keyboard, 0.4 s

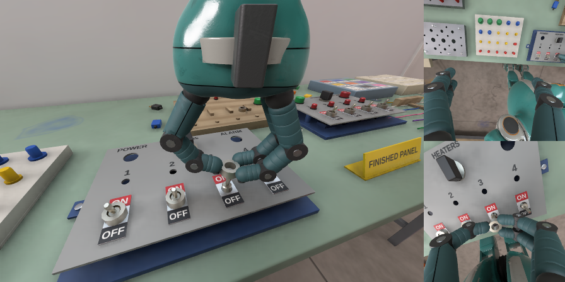R 18 120 121, 0 100 0, 100 0 -1, 11, tips 0 -16 129, 12 12 131, -12 14 131. L -360 -207 4, 0 100 0, 95 0 30, 126, tips 0 75 145, 12 -74 147, -12 -74 147. Base. Head -18 33. Camera 184, 0 55 84, 100 0 0

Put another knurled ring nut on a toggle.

R> f2 s1 q4 l1 x11
